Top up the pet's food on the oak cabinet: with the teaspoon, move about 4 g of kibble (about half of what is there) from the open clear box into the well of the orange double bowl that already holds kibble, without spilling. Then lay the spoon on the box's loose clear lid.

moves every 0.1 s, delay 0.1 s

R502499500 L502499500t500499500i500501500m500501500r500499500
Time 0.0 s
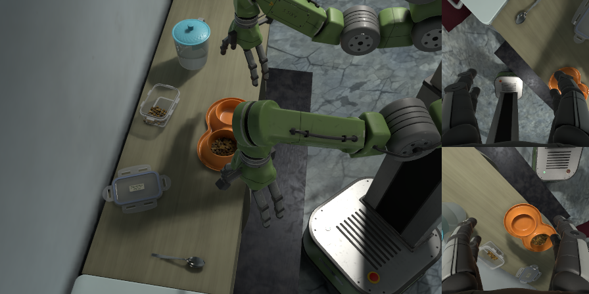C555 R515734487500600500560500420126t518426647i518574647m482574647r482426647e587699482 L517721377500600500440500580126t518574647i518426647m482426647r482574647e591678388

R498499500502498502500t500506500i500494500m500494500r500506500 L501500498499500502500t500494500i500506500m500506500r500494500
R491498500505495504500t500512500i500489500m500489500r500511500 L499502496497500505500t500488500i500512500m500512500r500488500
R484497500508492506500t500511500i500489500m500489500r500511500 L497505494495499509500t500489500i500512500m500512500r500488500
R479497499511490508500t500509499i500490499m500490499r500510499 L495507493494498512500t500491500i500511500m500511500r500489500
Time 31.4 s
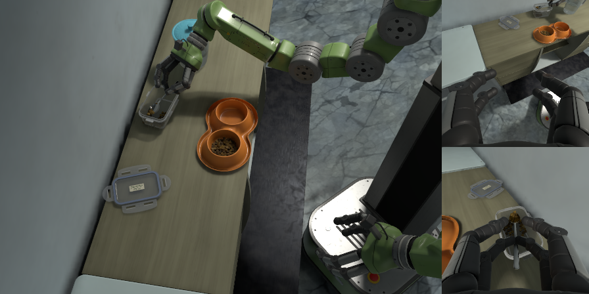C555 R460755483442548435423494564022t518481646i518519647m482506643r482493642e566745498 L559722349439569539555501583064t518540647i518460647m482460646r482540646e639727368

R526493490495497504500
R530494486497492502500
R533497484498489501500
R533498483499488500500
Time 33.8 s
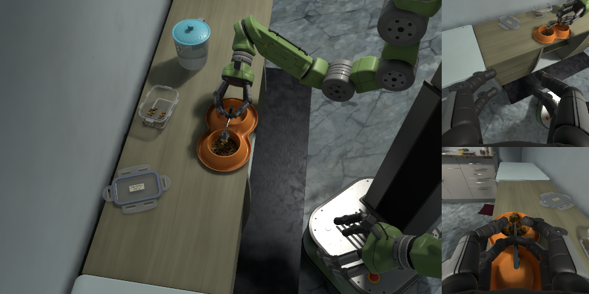C555 R505756460478542412402494521022t518481646i518519647m482506643r482493642e587753489 L559722349439569539555501583064t518540647i518460647m482460646r482540646e639727368

hold
hold
R501495499505500500500
R501492497511500501500
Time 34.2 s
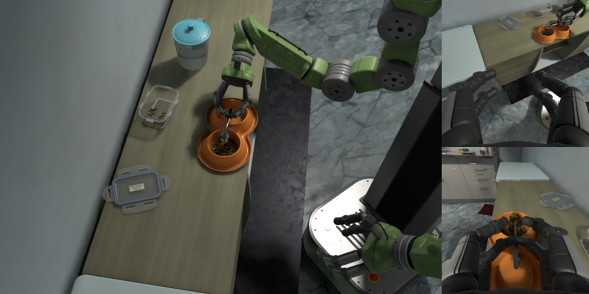C555 R505756460478544413402494521022t518481646i518519647m482506643r482493642e587753489 L559722349439569539555501583064t518540647i518460647m482460646r482540646e639727368

R502489494516500501500
R502489493518500501500
R502487492520500501500
R502488492520500501500
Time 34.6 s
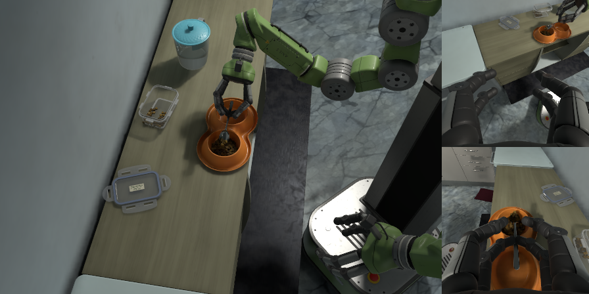C555 R505753457478564426403487519022t518481646i518519647m482506643r482493642e585749487 L559722349439569539555501583064t518540647i518460647m482460646r482540646e639727368

R502489491520500501500
R501490490520500501500
R501491489520500502500
R502492489520500502500
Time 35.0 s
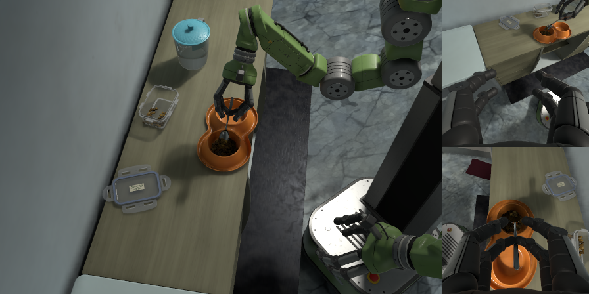C555 R505749454476582447403481514022t518481646i518519647m482506643r482493642e582744482 L559722349439569539555501583064t518540647i518460647m482460646r482540646e639727368

R502493488520500501500e499480484 Le499501499
R502493487520500501500
R502495487520500501500
R502497487520500501500
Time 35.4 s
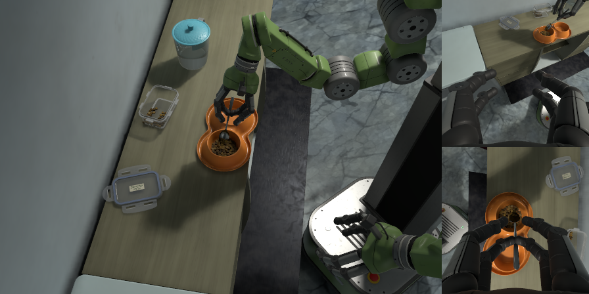C555 R505748450475593473403476508022t518481646i518519647m482506643r482493642e581737476 L559722349439569539555501583064t518540647i518460647m482460646r482540646e639727368

R502496486520500501500
R502497486520500501500
R502498486520500501500
R502497488518500501500
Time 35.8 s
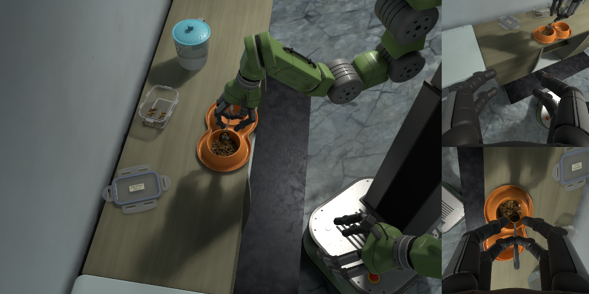C555 R506747445474596500404474501022t518481646i518519647m482506643r482493642e580731468 L559722349439569539555501583064t518540647i518460647m482460646r482540646e639727368

R501492492513500501500
R499487497508500501500
R492485508502502501500
R485486518496505500500
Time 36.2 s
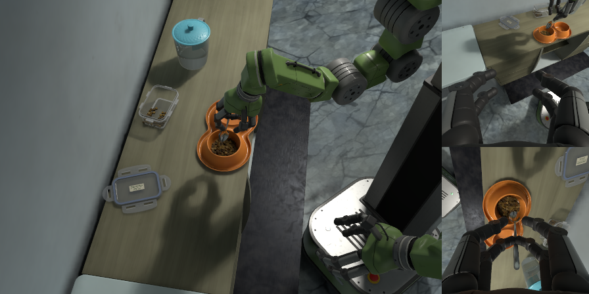C555 R504743444473595513404473498022t518481646i518519647m482506643r482493642e579725464 L559722348439569539555501583064t518540647i518460647m482460646r482540646e639727368

R481491524493506499500
R480495525492506499500
R480498525493505499500
R481498524493505499500
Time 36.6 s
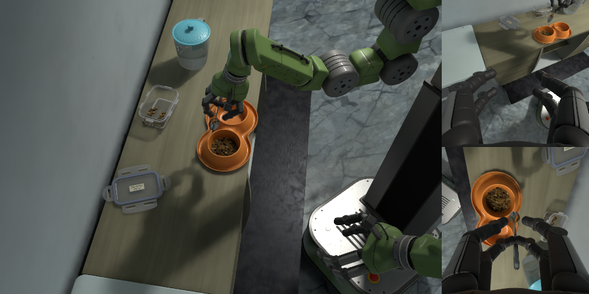C555 R496740453475597506404475509022t518481646i518519647m482506643r482493642e573722469 L559722349439569539555501583064t518540647i518460647m482460646r482540646e639727368

R481498524493506499500
R481499525492506499500
R480499525492506499500
R480499526493506499500
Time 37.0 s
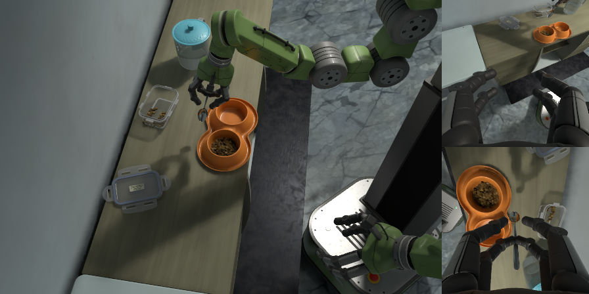C555 R487740463478597497404479519022t518481646i518519647m482506643r482493642e566719474 L559722349439569539555501583064t518540647i518460647m482460646r482540646e639727368

R480499525493506499500
R480499525493506500500
R480499525493506500500
R481498525493506499500
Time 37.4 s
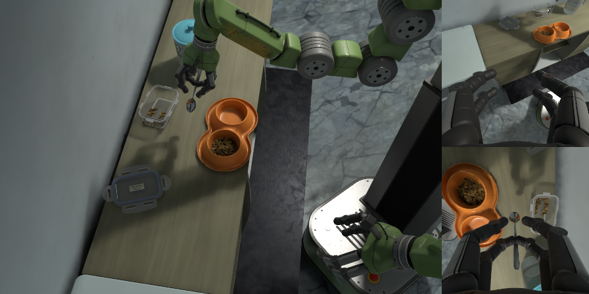C555 R478740473479597489406483529022t518481646i518519647m482506643r482493642e559716480 L559722349439569539555501583064t518540647i518460647m482460646r482540646e639727368

R481498524493506499500
R481499524493506500500
R481499524493506500500
R481499525493506499500
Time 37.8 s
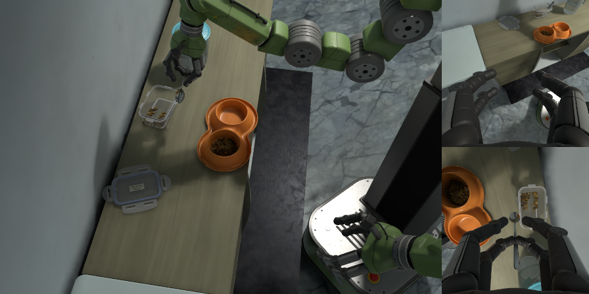C555 R470740483480596481409489539022t518481646i518519647m482506643r482493642e552712487 L559722349439569539555501583064t518540647i518460647m482460646r482540646e639727368

R480499526492507499500
R480499526492507500500
R486499518495505500500
R495498508498502500500
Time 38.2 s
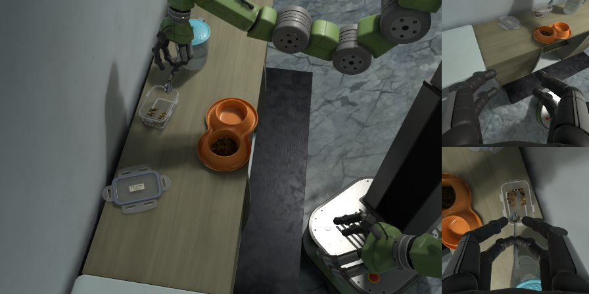C555 R461740492480594473412495547022t518481646i518519647m482506643r482493642e545707494 L559722349439569539555501583064t518540647i518460647m482460646r482540646e639727368

hold
R502498499500500501500
hold
hold
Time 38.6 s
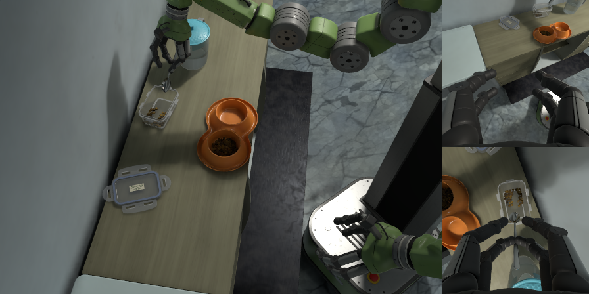C555 R461740492480594472412495548022t518481646i518519647m482506643r482493642e545707495 L559722349439569539555501583064t518540647i518460647m482460646r482540646e639727368

R502508497501496500500
R503517494503492500500
R503525492503491500500
R502526491502493500500
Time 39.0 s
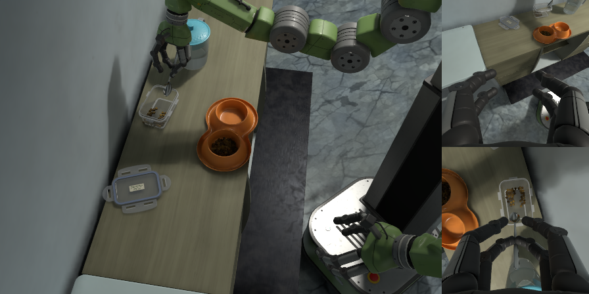C555 R461747491482595473408494540022t518481646i518519647m482506643r482493642e545710493 L559722349439569539555501583064t518540647i518460647m482460646r482540646e639727368

R500525491501496500500
R498520491
R497513488
R496507486499500501500
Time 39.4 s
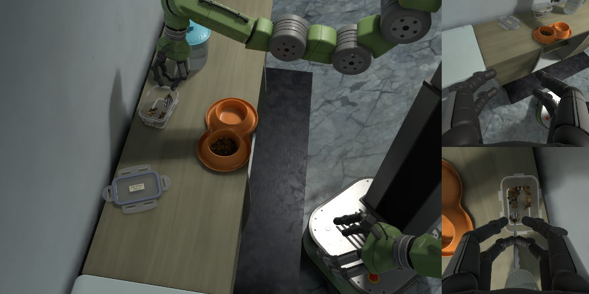C555 R460756487484595473407494536022t518481646i518519647m482506643r482493642e545715491 L559722349439569539555501583064t518540647i518460647m482460646r482540646e639727368

R495501484
R494500483
R494499483
R495499484499501500500
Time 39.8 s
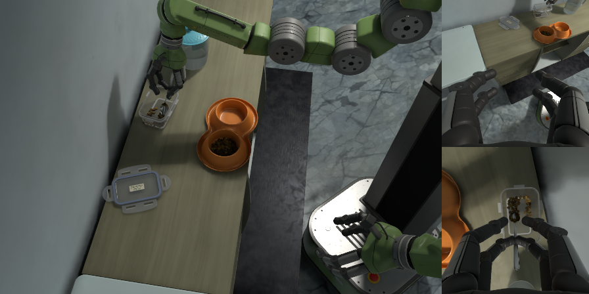C555 R457757480483595473407494536022t518481646i518519647m482506643r482493642e543714488 L559722349439569539555501583064t518540647i518460647m482460646r482540646e639727368

R495498485
R496498486499502501500
R498500489498502501500
R499500492496502502500
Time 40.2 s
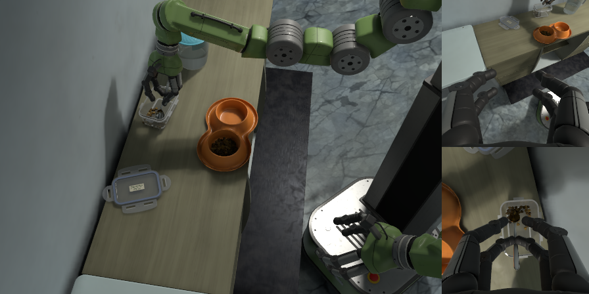C555 R455757474482594471408494539022t518481646i518519647m482506643r482493642e542714486 L559722349439569539555501583064t518540647i518460647m482460646r482540646e639727368

R502502499492502504500
R505503505487502507500
R507505509484502508500
R508505509483502509500
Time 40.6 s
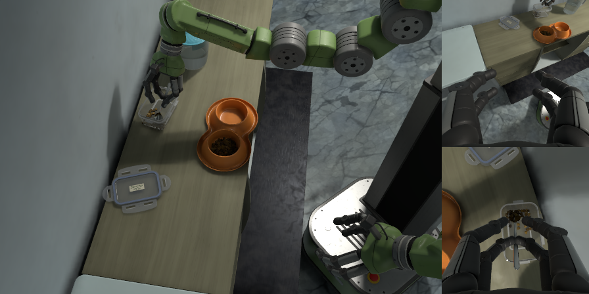C555 R456758475474587458410493542022t518481646i518519647m482506643r482493642e547720490 L559722349439569539555501583064t518540647i518460647m482460646r482540646e639727368

R508504508483503509500
R509502506484504508500
R509500505484506508500
R510499505484507509500
